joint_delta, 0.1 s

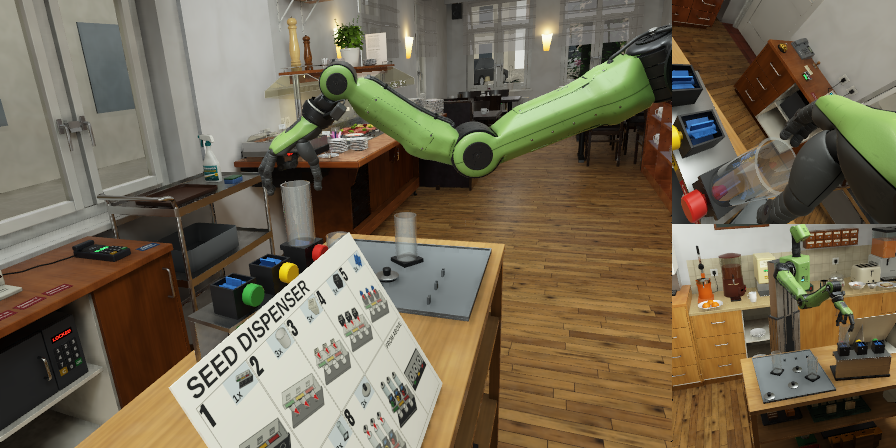R joints 62 13 64 -89 -5, 724 -306 307, -1 -16 -99, 99 -12 1, 79, tips 15 0 124, 24 93 126, 6 93 126, -10 41 65. Torso joints 822. Base. Camera 709 632 519, -6 -95 -30, -99 9 -8

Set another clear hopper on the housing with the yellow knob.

R502499502496500499t500500500i500500500m500500500r500500501 B500500500
